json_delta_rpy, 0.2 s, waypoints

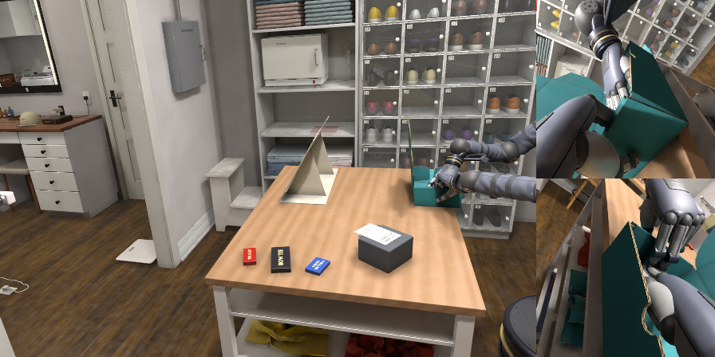R 548 18 831, 12 12 -99, 38 91 15, 21, tips 55 104 74, 23 136 105, 2 145 111, -18 145 97, -40 123 85. L 580 110 879, 47 -31 -83, 0 93 -36, 5, tips 14 -32 124, 22 -51 122, 7 -53 124, -10 -44 57, -21 -41 51. Base. Camera 725 1599 1523, 31 -88 -36, -95 -31 -7

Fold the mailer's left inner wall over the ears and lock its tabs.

{"right": {"position": {"x": -1.9, "y": 11.1, "z": 0.7}, "rotation": {"roll": -1.0, "pitch": 0.1, "yaw": 1.7}, "grip": 0.35, "thumb": {"thumb_x": -0.1, "thumb_y": 0.1, "thumb_z": -0.1}, "index": {"index_x": 7.9, "index_y": 12.0, "index_z": -14.0}, "middle": {"middle_x": 6.9, "middle_y": 13.5, "middle_z": -15.6}, "ring": {"ring_x": -0.1, "ring_y": 0.1, "ring_z": -0.1}, "little": {"little_x": -0.1, "little_y": 0.0, "little_z": 0.0}}, "left": {"position": {"x": -2.7, "y": -10.4, "z": -1.2}, "rotation": {"roll": -1.1, "pitch": 0.1, "yaw": -0.9}, "grip": 0.00, "thumb": {"thumb_x": 3.9, "thumb_y": -30.4, "thumb_z": -12.8}, "index": {"index_x": -0.7, "index_y": 4.3, "index_z": -2.4}, "middle": {"middle_x": -1.5, "middle_y": 8.7, "middle_z": -5.2}, "ring": {"ring_x": -0.1, "ring_y": 0.0, "ring_z": -0.2}, "little": {"little_x": 0.4, "little_y": 0.1, "little_z": 0.5}}}
